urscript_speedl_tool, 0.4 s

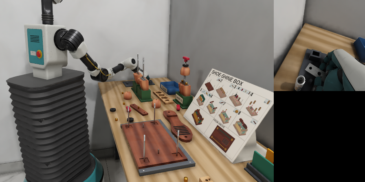R 49 534 1761, -1 96 29, 100 0 4, 10, tips 17 29 106, 18 64 108, 6 43 68, -10 40 60, -21 40 54. Base. Camera 536, 0 33 94, 100 1 0

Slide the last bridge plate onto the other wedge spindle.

speedl(in_tool([0.007, -0.001, -0.022, 0.01, 0.00, 0.00]), a=5)
rq_move(255)
set_thumb([0.000, -0.003, 0.002])
set_index([0.000, 0.001, 0.003])
set_middle([0.000, 0.000, -0.008])
set_ring([-0.002, 0.004, -0.008])
set_little([-0.001, 0.003, -0.006])
set_base([0.000, 0.000, 0.000])
